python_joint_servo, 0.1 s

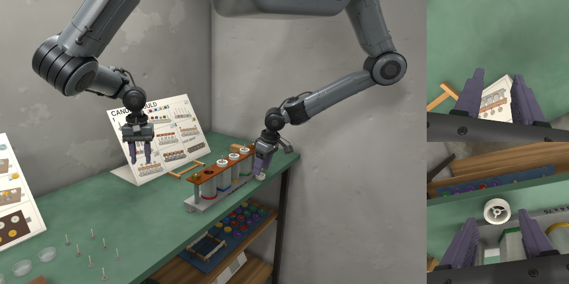R joints -23 30 -43 102 4 -55 28, 191 -150 45, 19 7 -98, -33 94 0, 54. L joints 9 43 -38 98 -74 -50 82, 323 271 131, 0 0 -100, 48 88 0, 37. Torso joints 728. Base. Camera -549 508 521, 80 -48 -35, -51 -86 0
right.servo_j([-0.405, 0.518, -0.753, 1.772, 0.068, -0.952, 0.489])
right.gripper.move(0.054)
left.servo_j([0.157, 0.742, -0.660, 1.710, -1.290, -0.864, 1.439])
left.gripper.move(0.037)
torso.move(0.728)
base.move(0.000, 0.000, 0.000)

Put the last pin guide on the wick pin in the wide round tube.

right.servo_j([-0.400, 0.511, -0.759, 1.750, 0.072, -0.939, 0.486])
